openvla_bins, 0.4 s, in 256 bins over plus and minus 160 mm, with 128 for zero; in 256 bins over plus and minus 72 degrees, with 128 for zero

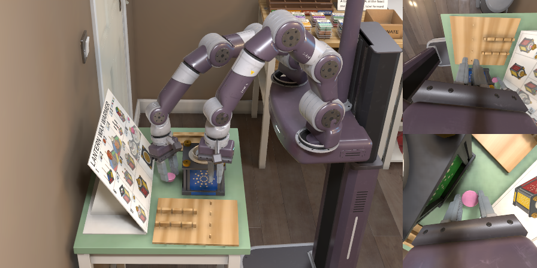R -106 134 1904, 16 89 43, -67 41 -62, 38. L 41 124 1650, -1 82 57, -98 -11 15, 13. Base. Camera 1213, 1 -83 -56

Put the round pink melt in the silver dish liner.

128 73 89 129 154 147 91 128 128 128 128 128 128 34 128 128 128
